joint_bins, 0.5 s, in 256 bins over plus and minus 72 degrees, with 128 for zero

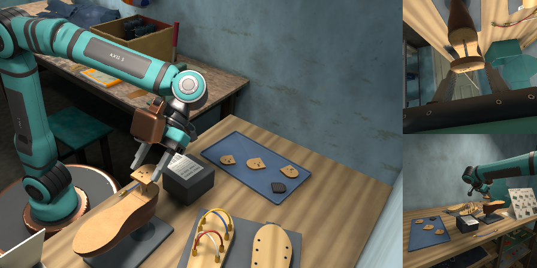R joints -33 0 101 -49 94 108, 615 159 209, 24 -73 -63, 95 30 0, 53. Camera 1149 -91 743, -64 49 -59, 59 81 3

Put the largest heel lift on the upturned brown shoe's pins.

129 128 130 128 126 129 102
